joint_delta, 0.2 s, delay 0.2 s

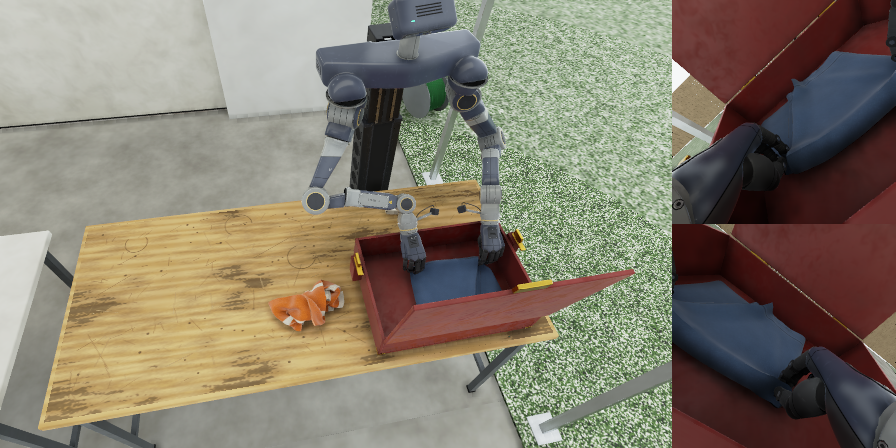R joints 37 44 -107 99 -4 -73 86, 469 -47 41, 16 5 -99, 98 -8 16, 0, tips 19 46 122, 21 61 126, 5 58 125, -12 51 122, -27 53 110. L joints 77 38 -103 98 20 -45 23, 502 194 40, 15 -3 -99, -96 22 -16, 0, tips 14 -58 117, 24 -62 126, 4 -51 123, -13 -52 122, -28 -54 109. Torso joints 612. Base. Camera 1092 -559 1262, -57 19 -80, 28 96 3

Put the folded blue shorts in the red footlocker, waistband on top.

R500500500499501500500510t496488503i500498499m499502500r500509500l500508500 L500500500500500500500510t501525508i498503499m500491503r500492500l500492500 B500500500
